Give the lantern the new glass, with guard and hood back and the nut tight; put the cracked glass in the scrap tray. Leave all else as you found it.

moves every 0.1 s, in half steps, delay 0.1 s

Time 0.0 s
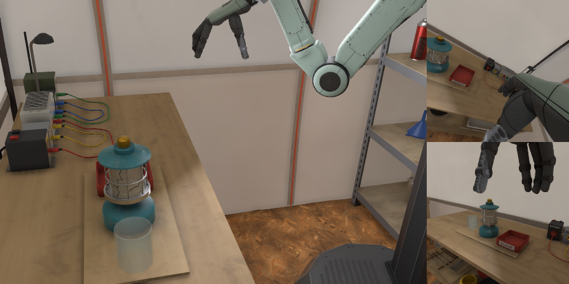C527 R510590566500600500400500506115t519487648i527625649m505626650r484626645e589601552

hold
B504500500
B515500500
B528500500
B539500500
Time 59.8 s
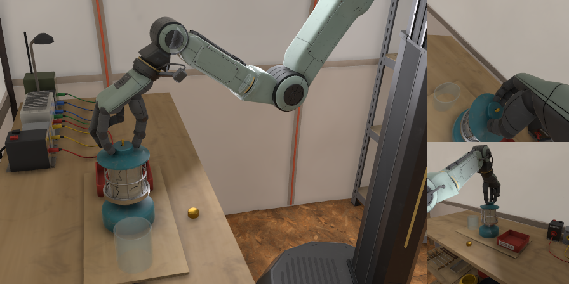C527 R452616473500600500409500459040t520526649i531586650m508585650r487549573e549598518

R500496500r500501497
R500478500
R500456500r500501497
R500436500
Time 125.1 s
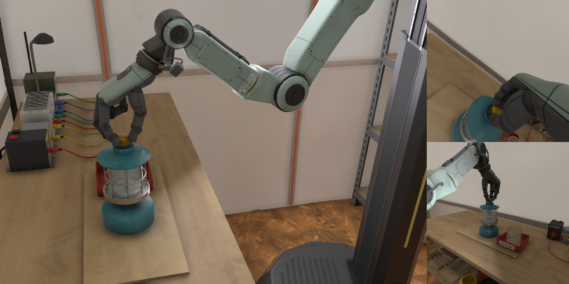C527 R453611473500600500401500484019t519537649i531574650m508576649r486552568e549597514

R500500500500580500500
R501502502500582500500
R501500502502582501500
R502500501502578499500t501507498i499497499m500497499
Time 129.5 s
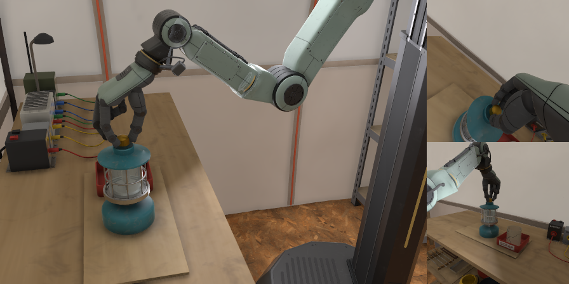C527 R453612473500600499403500475019t519537648i531574650m508575649r487551567e549597516

R500498500502580499500
R500498500502580499500
R500498500502582499500
R500498500502584499500t502510498r500501500
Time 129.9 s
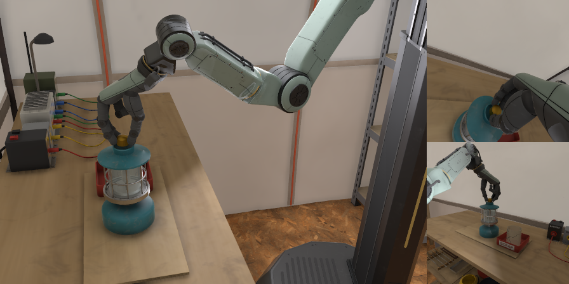C527 R453612473500600499407500535019t519536648i531574650m508575649r487551567e548594507

R500498500502574501500t501505499i500498499m500498499
R500496500502556501500t499500500i500501500m500501500r500499500
R499496502501512498500t500499500r500499500
R499498502501458498500
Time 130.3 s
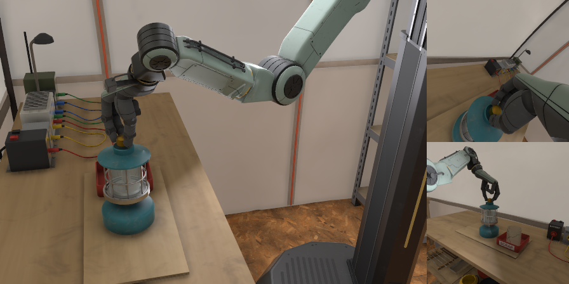C527 R453612473499600500439499579020t518536649i531574650m508576649r487552567e541585497

R501500502500428500500t501499500i500501500m500501500
R501500502500418500500i500502500m500502500
R502500501498416499500t499496499i500506500m500505500r500500501
R500500500498416499500t500495499i500506500m500504500r500498506
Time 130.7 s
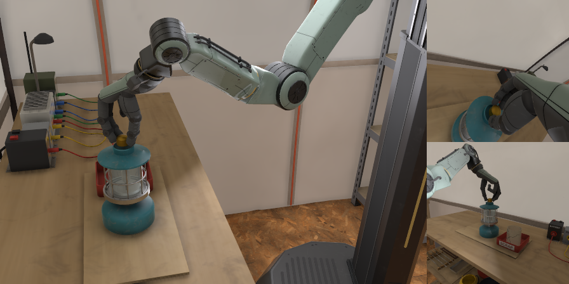C527 R453611473500600501411500545024t519533649i531576650m508578649r487551567e546592504

R500500500499418502500t500497500i500504500r500497508
R502500501498420501500t501500500r500498508
R502500501498422499500r500500506
R500500500498422499500
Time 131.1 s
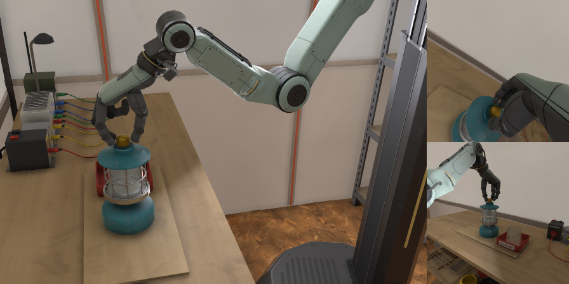C527 R453611473500600501401500484033t519530648i531581650m508581650r487548576e549597514

R498500499498422499500r500500502
R499500502498422499500
R499500502498420499500
R500500500498420499500
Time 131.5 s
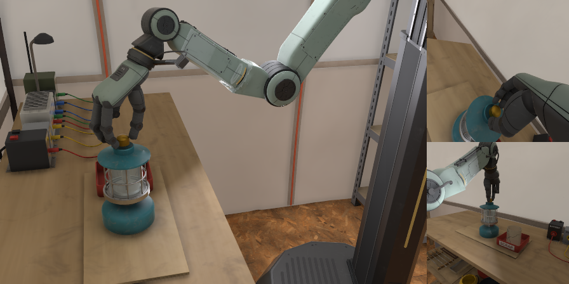C527 R453611473500600501427501432032t520530648i531581650m508581650r487548579e543595520

R500500500498420499500
R500498500498420499500t500502500i500497500m501498500
R500498500498420499500t500505500i500495500m501494500
R500498500498422499500t500508500i500495500
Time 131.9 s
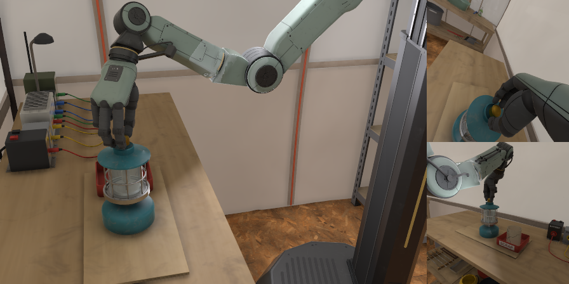C527 R453611473500600501480501402031t520531648i531581650m508581650r487548579e532586522

R500498500498434499500t500503500i500495500m500495500
R500498500499450498500t499498500i500495500m500495500
R500498500501494498500t499502500i500499500m500499500
R500500500500542500500t500507498i499498499m499499499r500501498
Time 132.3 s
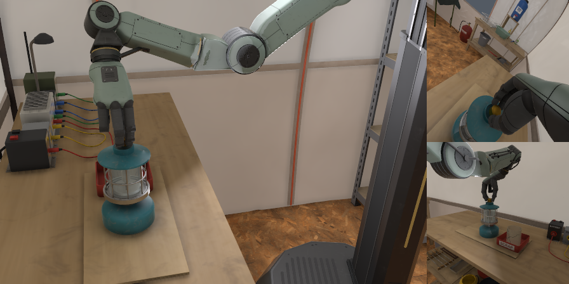C527 R453611473500600500530500405022t520534649i531575650m509575650r487548579e520573520

R501500502500566500500t501512497i499497498m499498498r500500496
R502500501500576500500
R502500499500582500500t503510498i499495499m500495499r500500497
R501498498499584502500t503509498r500500497
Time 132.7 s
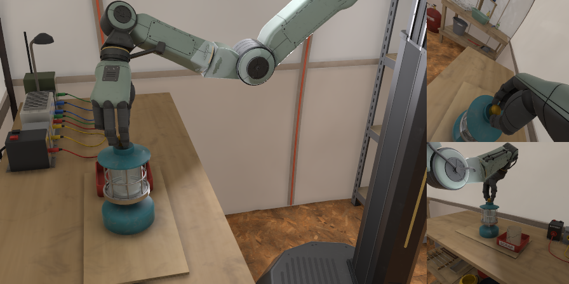C527 R453612473500600500487500401020t518536648i531575650m508575649r487548576e530584522

R501498498499582502500r500500497
R502500499500580500500r500501497
R501500498500580500500m500497498r500501497
R501500498501580502500
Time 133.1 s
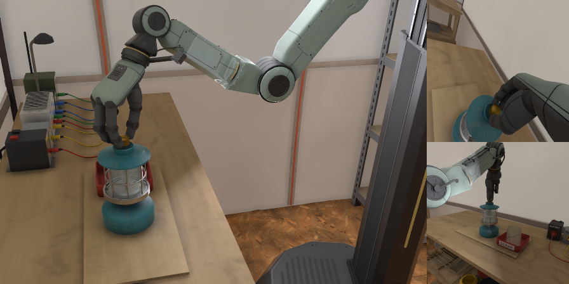C527 R453611473501600500431500428019t519536648i530575650m508574650r487549572e542594521

R501498496501578502500r500501497
R501498496500578500500
R501498498500578500500
R499498498502578501500r500502499
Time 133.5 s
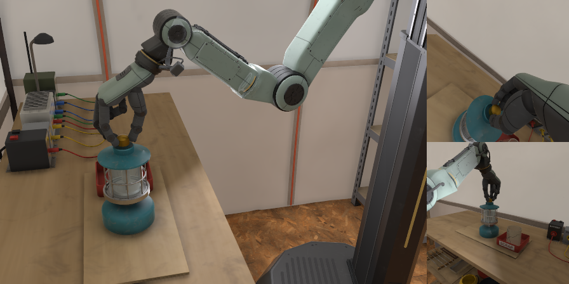C527 R453611473501600499402501480019t519536648i530575650m508574649r487550569e549597515

R499498498502580501500
R501498498502582501500
R499498498502584501500
R499498498502582501500t502508498m500497499
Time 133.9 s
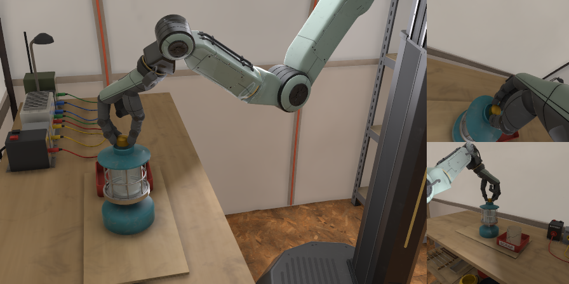C527 R453612473500600499408501540019t519536648i530575650m508574649r487552568e547593506

R499498498502570501500t501503500i500498500m500499500
R499498498502548501500t501500500i500501500m500501500
R498498499502498501500t500499500
R500500500500448500500i500501500m500501500
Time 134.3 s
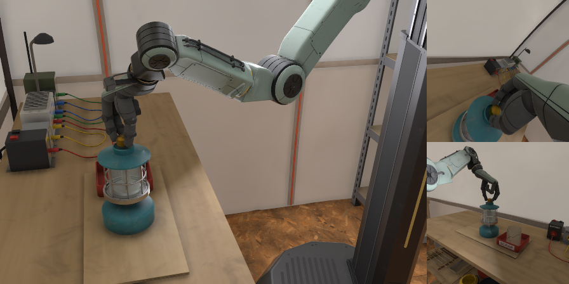C527 R453611473500600500439500579021t518535649i531575650m508575650r487552568e541585497

R501500502500424500500t501499500i500502500
R501498502500418500500t500498500i500503500m500503500
R500500500500418500500t500496500i500504500m500504500
R498500499500420500500t500497500m500504500r500499501
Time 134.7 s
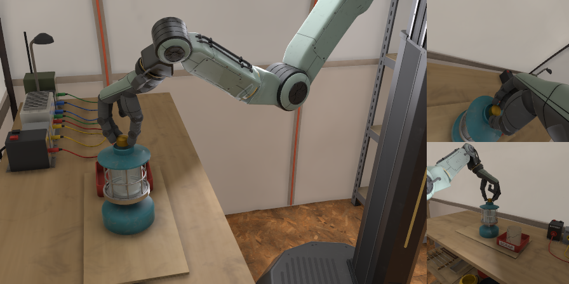C527 R453611473500600500408500540025t519533649i531578650m508577650r487552568e547593505

R500500500498420499500t500499500i500503500m500503500r500498505
R500500500498422499500r500497508
R499500502498424499500r500497508
R500500500498422499500r500499506
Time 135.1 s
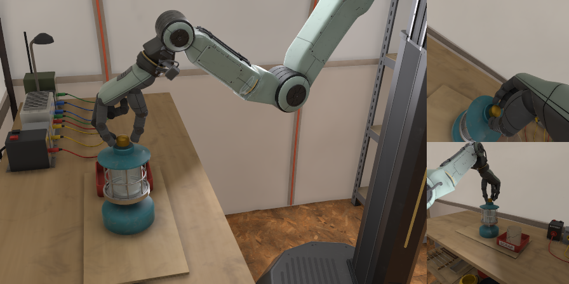C527 R453611473500600501402500480032t519531649i531582650m508581650r487550573e549597514

R500500500498422499500r500500504
R500500500498424499500
R500500500498424499500
R499500502499420498500
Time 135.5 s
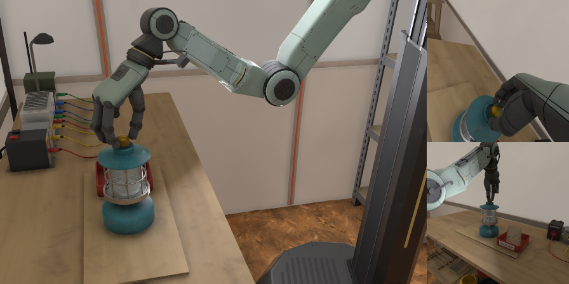C527 R453611473499600501430500428032t519531649i531582650m508581650r487549579e543595520

R498500501499420498500i500498500
R498498499499420498500t501504500i500495500m500496500
R500498500499422498500t501505500i500494500m500493500
R500498500501426498500i500494499m500495500
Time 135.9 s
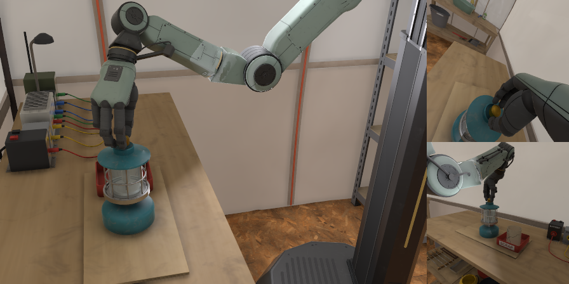C527 R453612473499600500485500401029t519532649i531580650m508580650r487549579e530585522

R500498500501438498500t500499500i500494500m500495500
R500498500498454499500t500501500i500498500m500500499
R500498500500476500500t500506498i500498499m500499499r500500499
Rt500511497i499497498m500498499r500500496
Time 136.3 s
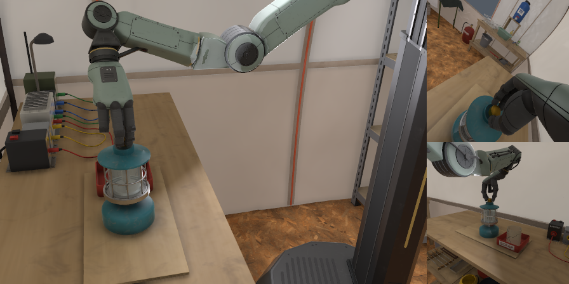C527 R453611473500600500532500405022t520533649i531575651m508574650r487549579e520572520

Rt500507498i499498499m500498500
R502498501i499497500r500500496
R502498501500508500500t500506499i500497499r500500497
R500500500500532500500r500500497
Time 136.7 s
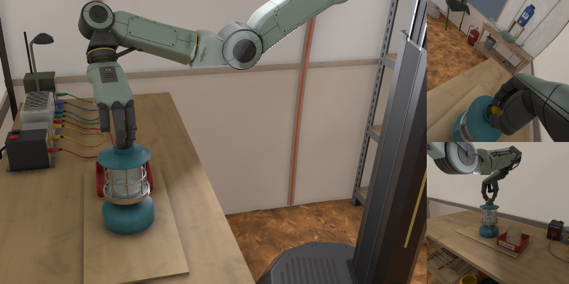C527 R453611473500600500535500406021t520535648i530575650m508575650r487549575e519571519

R500500500500558500500m500497499r500501497
R502498501500570500500
R501500498500576500500t501507498i499497499r500501497
R501500498500582500500t502508498i499496499m500496498r500501497
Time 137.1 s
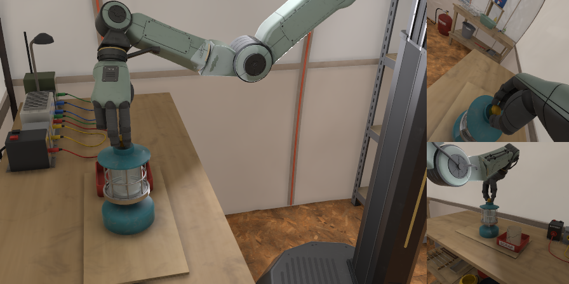C527 R453611473500600500497500400020t519536648i531574650m508575650r487550571e527582522

R502498501499582502500t502509498
R501498498499580502500r500501498
R501500498500580500500r500501499
R501498498502578501500
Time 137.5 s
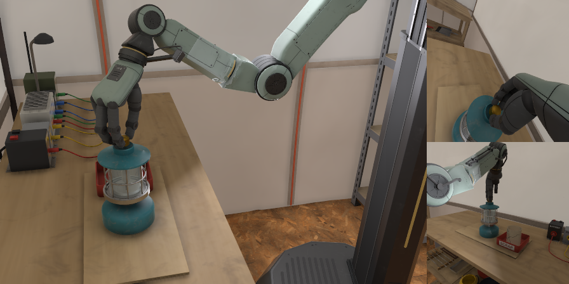C527 R453612473500600500439500421019t519536648i531574650m508575649r487551568e541593521

R501498498502578501500
R501500498502578501500
R500498500502576501500
R500498500502578501500
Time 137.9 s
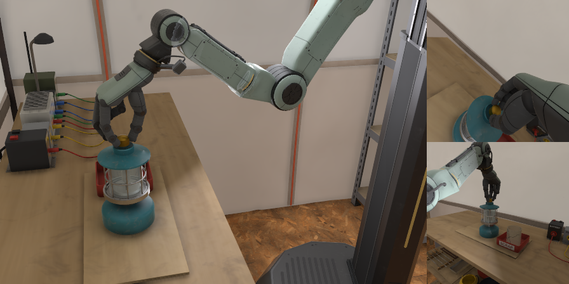C527 R453612473500600499405500470019t519536648i531574650m508575649r487551568e548597516

R499498498502580501500
R499498498502580501500
R500498500502580499500
R500498500502582499500
